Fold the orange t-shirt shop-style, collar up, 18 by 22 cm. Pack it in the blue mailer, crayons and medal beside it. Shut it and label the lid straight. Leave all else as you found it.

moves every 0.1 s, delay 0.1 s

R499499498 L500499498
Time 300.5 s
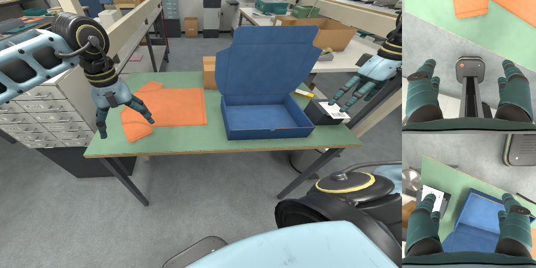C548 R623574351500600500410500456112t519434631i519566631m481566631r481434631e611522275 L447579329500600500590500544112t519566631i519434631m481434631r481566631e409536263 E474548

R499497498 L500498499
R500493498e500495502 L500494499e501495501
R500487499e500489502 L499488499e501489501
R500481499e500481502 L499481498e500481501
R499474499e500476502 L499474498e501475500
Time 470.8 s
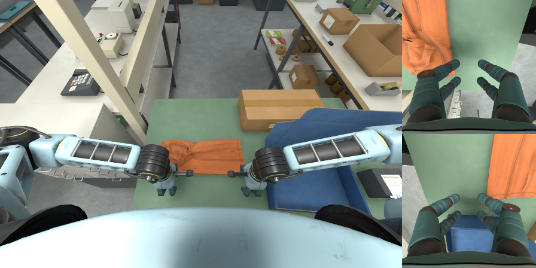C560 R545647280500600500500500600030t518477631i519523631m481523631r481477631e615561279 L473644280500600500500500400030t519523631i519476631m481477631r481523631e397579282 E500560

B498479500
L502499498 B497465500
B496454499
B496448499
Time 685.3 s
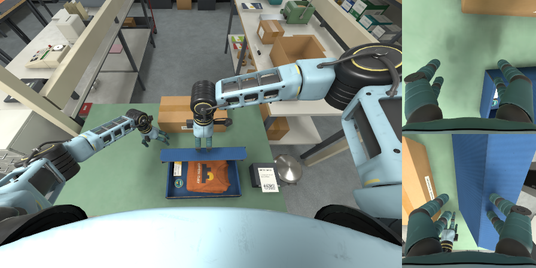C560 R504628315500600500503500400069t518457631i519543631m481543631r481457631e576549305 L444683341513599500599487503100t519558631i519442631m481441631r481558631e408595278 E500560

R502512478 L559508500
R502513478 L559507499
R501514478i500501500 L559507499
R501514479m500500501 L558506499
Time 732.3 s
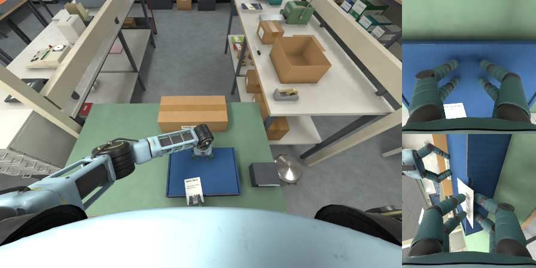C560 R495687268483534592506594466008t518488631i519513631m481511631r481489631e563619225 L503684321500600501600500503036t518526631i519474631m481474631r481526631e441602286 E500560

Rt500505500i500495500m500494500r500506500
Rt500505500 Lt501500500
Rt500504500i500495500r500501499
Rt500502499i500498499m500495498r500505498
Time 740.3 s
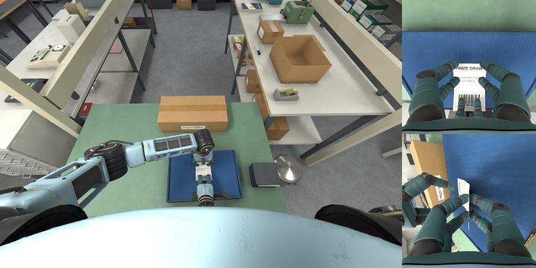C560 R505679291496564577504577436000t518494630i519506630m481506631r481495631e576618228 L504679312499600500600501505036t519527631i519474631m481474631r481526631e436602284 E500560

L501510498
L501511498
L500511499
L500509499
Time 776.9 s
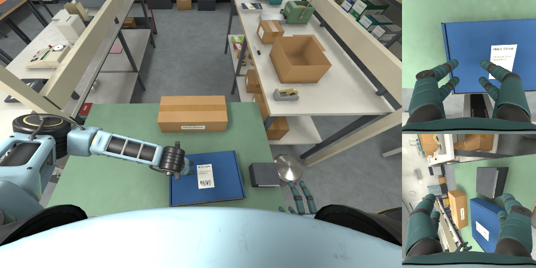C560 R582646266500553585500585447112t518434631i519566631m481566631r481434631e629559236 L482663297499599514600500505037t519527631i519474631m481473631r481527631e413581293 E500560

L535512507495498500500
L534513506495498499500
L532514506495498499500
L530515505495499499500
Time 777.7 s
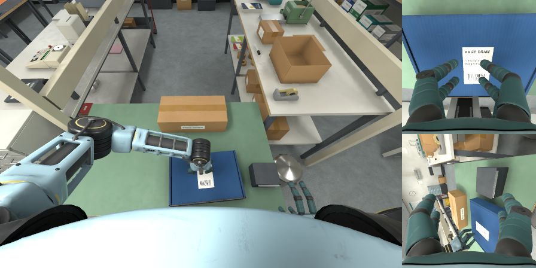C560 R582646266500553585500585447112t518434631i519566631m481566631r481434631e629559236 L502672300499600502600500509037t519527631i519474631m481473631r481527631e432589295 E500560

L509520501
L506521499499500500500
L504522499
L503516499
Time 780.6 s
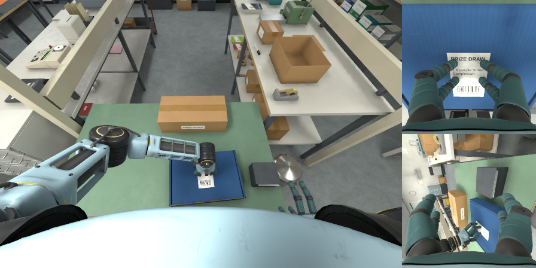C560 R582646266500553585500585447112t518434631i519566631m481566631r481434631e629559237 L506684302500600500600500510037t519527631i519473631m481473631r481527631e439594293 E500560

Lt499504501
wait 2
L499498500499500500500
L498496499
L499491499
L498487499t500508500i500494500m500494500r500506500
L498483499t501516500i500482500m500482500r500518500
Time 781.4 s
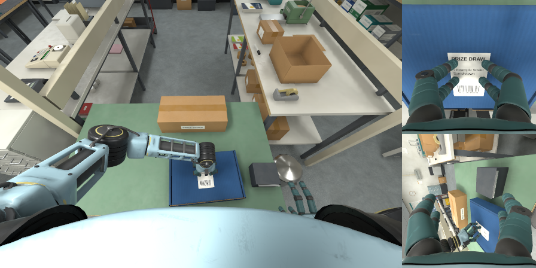C560 R582645266500553585500585447112t518434631i519566631m481566631r481434631e629559236 L506682301500600500600500510041t518530632i519473631m481473631r481527631e438593293 E500560

L496482498t501526499i500470499m500471500r500529500
L495482498t501530499i500470500m500470501r500530501
L493483498i500477500m500477500r500523500
L493485499i500485499m500485499r500515499
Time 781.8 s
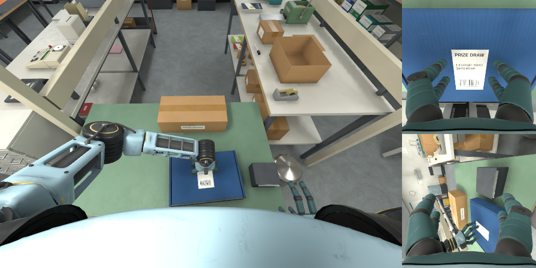C560 R582645266500553585500585447112t518434631i519566631m481566631r481434631e629559237 L505677301500600500600500510090t519555632i519449632m481449632r481551632e436591294 E500560

L492487499t500503500m500492499
L494491498
hold
hold
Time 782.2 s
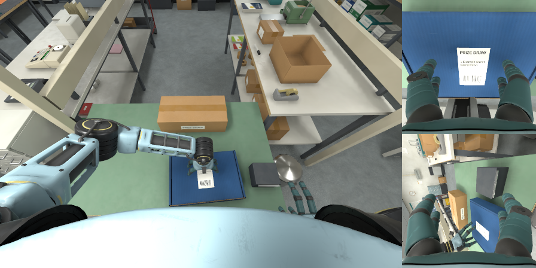C560 R582645266500553585500585447112t518434631i519566631m481566631r481434631e629559236 L503673301500600499600500510112t519566631i519435631m481434631r481566631e433589295 E500560

L498499499
hold
hold
L491494498501500500500
L482488497503501500500
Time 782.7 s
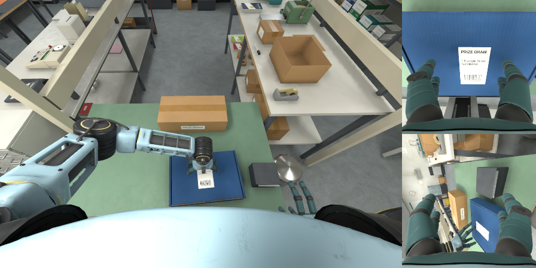C560 R582646266500553585500585447112t518434631i519566631m481566631r481434631e629559236 L503673301500600499600500510112t519566631i519434631m481434631r481566631e432589295 E500560

L474483496505501500500
L469481495506502500500
L466481494507502500500
L464481494507502500500
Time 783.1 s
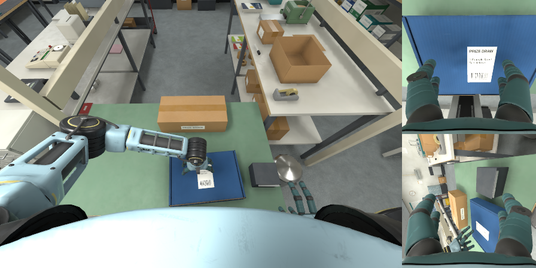C560 R582646266500553585500585447112t518434631i519566631m481566631r481434631e629559236 L496668300500600504600500508112t519566631i519434631m481434631r481566631e425586295 E500560

L462483493507502500500
L460484494507502500500
L458486493506502501500
L457487493505502501500
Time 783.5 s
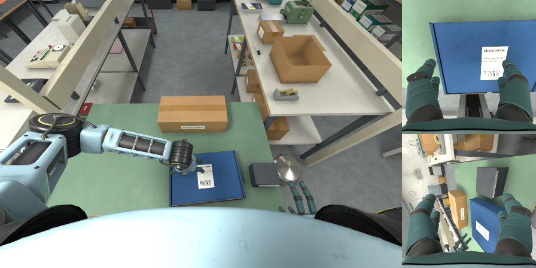C560 R582646266500553585500585447112t518434631i519566631m481566631r481434631e629559236 L485662298501599512600499506112t519566631i519434631m481434631r481566631e413581293 E500560

L456488493505502501500
L454489493505501501500
L454489493505501501500
L453490492505501501500
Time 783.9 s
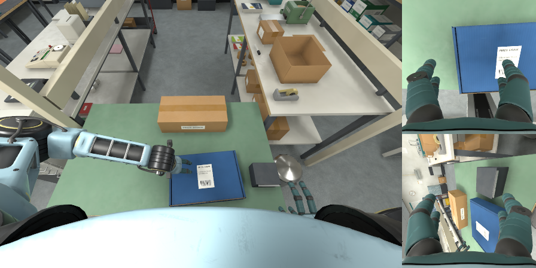C560 R582646266500553585500585447112t518434631i519566631m481566631r481434631e629559236 L469658297500598519600499504112t519566631i519434631m481434631r481566631e397575284 E500560

L454491492505501501500
L454493492505501501500e465480462
L456494492504501500500e468479459
L457495493504501500500
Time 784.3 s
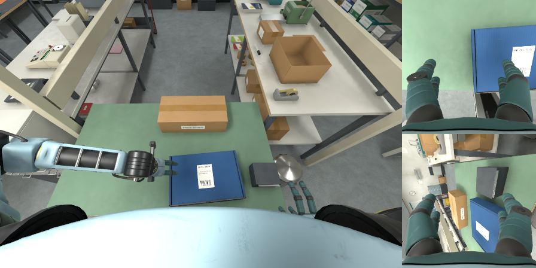C560 R582645266500553585500585447112t518434631i519566631m481566631r481434631e629559237 L455655295500597524600499502112t519566631i519434631m481434631r481566631e385568272 E500560

L459495493504501500500
L461496493504501501500
L463498493504501501500
L466499494504501501500
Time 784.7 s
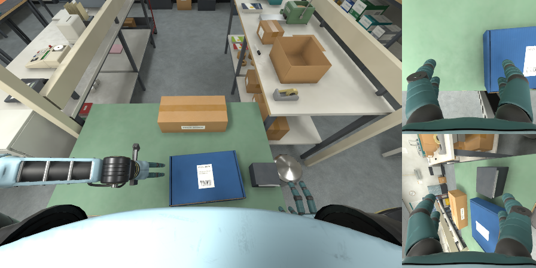C560 R582646266500553585500585447112t518434631i519566631m481566631r481434631e629559237 L442654293500596528600499501112t519566631i519434631m481434631r481566631e377563257 E500560

L476499496
hold
hold
L498500499
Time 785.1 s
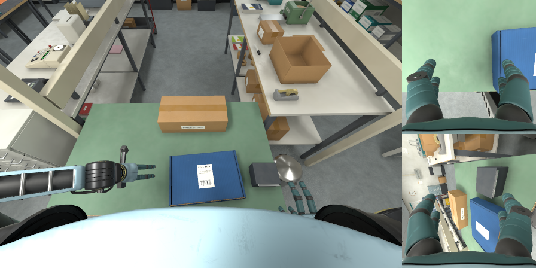C560 R582645266500553585500585447112t518434631i519566631m481566631r481434631e629559237 L435654292500595531600500500112t519566631i519434631m481434631r481566631e375560250 E500560

hold
hold
hold
hold
L500500500
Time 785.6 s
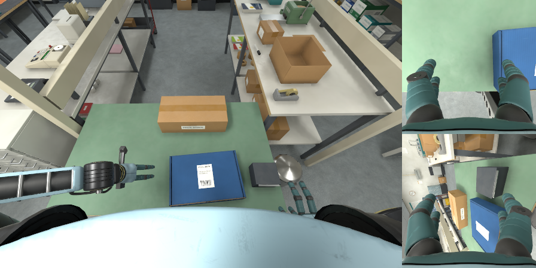C560 R582646266500553585500585447112t518434631i519566631m481566631r481434631e629559237 L434654292500595531600500500112t519566631i519434631m481434631r481566631e375560249 E500560

hold
hold
hold
hold
hold
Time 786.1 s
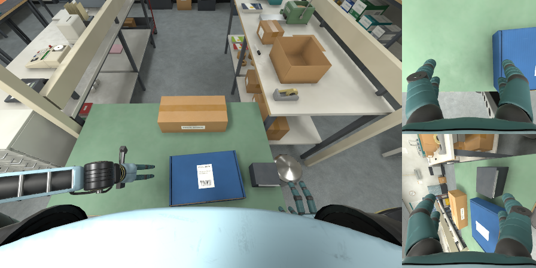C560 R582646266500553585500585447112t518434631i519566631m481566631r481434631e629559237 L434654292500595531600500500112t519566631i519434631m481434631r481566631e375560249 E500560

hold
hold
hold
hold
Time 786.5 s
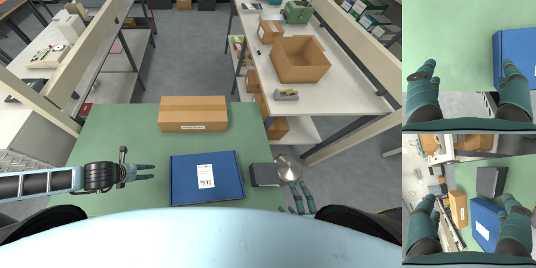C560 R582646266500553585500585447112t518434631i519566631m481566631r481434631e629559237 L434654292500595531600500500112t519566631i519434631m481434631r481566631e375560249 E500560

hold
hold
hold
hold
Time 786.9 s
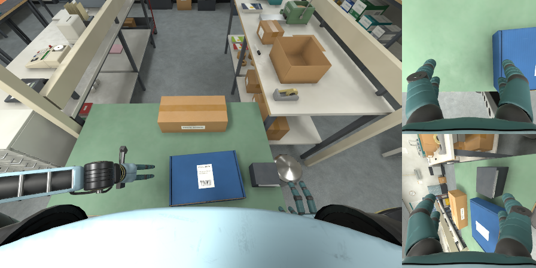C560 R582646266500553585500585447112t518434631i519566631m481566631r481434631e629559237 L434654292500595531600500500112t519566631i519434631m481434631r481566631e375560249 E500560

done
